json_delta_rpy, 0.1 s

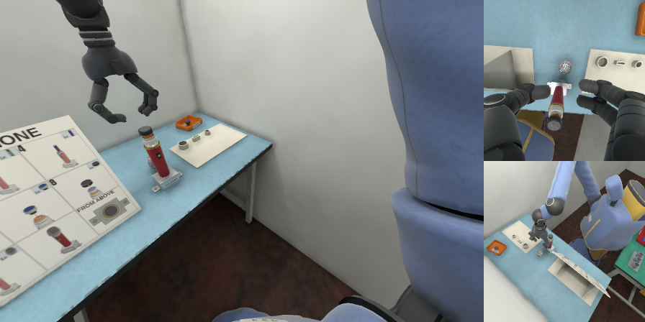R 653 221 977, -1 -1 -100, 67 -74 0, 44, tips 0 -34 158, 15 32 160, -15 32 160. Base. Camera 138 -16 1194, 75 -14 -65, -18 -98 0

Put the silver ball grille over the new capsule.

{"arm": {"position": {"x": 1.7, "y": 0.4, "z": -9.2}, "rotation": {"roll": 0.2, "pitch": 0.0, "yaw": 0.4}}}
